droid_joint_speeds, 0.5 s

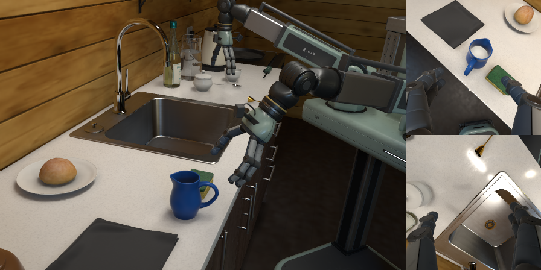R joints 50 111 119 0 -111 -140, 373 -557 1069, 0 0 -100, 0 100 0, 126, tips 0 -75 146, 12 74 147, -12 74 147. L joints 1 102 173 10 -67 84, 769 147 1043, 57 -15 -81, -10 -99 11, 104, tips 0 61 146, 12 -60 147, -12 -60 147. Torso joints 612. Camera 1214 828 1463, -45 -80 -40, -88 46 6

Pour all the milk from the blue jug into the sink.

[0.00, 0.00, 0.000, 0.00, 0.00, 0.00, 0.00, 0.000, 0.000, 0.000, 0.000, 0.000, 0.000, 0.000, 0.000, 0.000, -0.03, -0.05, 0.006, 0.01, 0.11, 0.01, 0.17, 0.000, 0.000, 0.000, 0.000, 0.000, 0.000, 0.000, 0.000, 0.000, 0.000]
